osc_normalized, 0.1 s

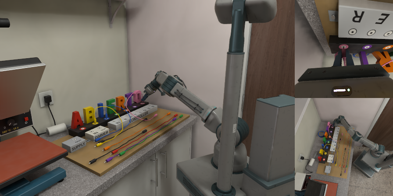R 831 116 86, 47 40 -78, -66 76 -1, 12. Base. Camera -652 690 568, 89 -36 -29, -38 -92 -2

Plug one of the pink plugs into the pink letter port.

[-0.006, -0.005, 0.029, 0.036, -0.042, 0.000, 0.99, 0.000, 0.000, 0.000]
